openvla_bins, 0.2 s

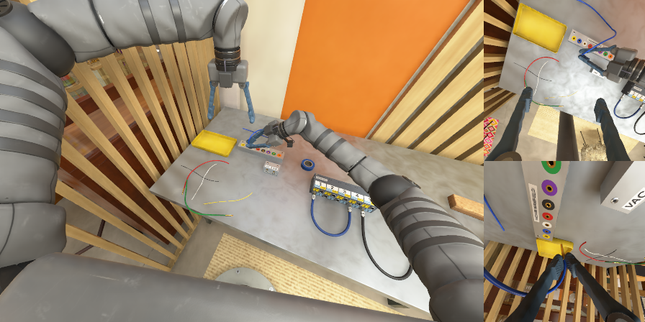R 37 -80 753, -71 24 66, -6 92 -40, 4. L -35 -147 531, 0 65 76, 99 11 -10, 124. Camera 1423, 0 -65 -76

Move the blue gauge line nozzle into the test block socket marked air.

132 142 117 136 134 101 0 128 128 128 128 128 128 255
